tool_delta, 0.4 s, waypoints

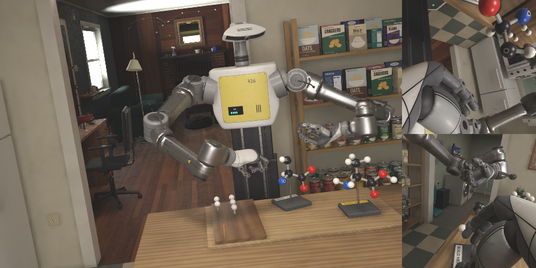R 144 486 1653, 26 81 53, 94 -33 3, 37, tips 14 24 134, 25 77 135, 7 77 135, -10 44 71. L 351 359 1723, -86 -48 18, 34 -79 -52, 12, tips 16 -36 134, 25 -65 136, 7 -65 135, -11 -43 71. Base. Camera 648, -2 19 98, 99 12 0

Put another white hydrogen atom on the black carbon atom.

R521458525524479484499i500500500m500501500r500500500 L527518505519472510499t500500500i500500500m500500500r500500501 B500500500
